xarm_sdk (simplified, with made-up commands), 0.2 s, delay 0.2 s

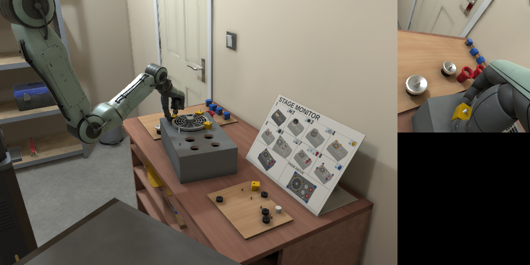R 597 179 142, 0 0 -100, 88 47 0, 15, tips 19 33 148, 20 79 150, 8 54 76, -13 52 68. Base. Camera -69 -1046 747, 49 75 -45, 83 -56 -2
arm.set_servo_cartesian([596.7, 179.4, 142.1, 179.8, 0.1, 118.1])
arm.set_gripper_position(108)
arm.move_thumb(19.3, 33.1, 148.3)
arm.move_index(20.4, 79.4, 150.0)
arm.move_middle(8.0, 54.2, 75.9)
arm.move_ring(-13.4, 52.1, 67.8)
base.move(0.0, 0.0, 0.0)

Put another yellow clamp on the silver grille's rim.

arm.set_servo_cartesian([596.6, 178.4, 154.7, 180.2, -0.1, 117.8])
arm.set_gripper_position(166)
arm.move_thumb(19.2, 27.0, 148.3)
arm.move_index(19.4, 85.0, 149.5)
arm.move_middle(8.0, 53.7, 79.4)
arm.move_ring(-13.4, 51.1, 70.8)
base.move(0.1, 0.0, 0.0)
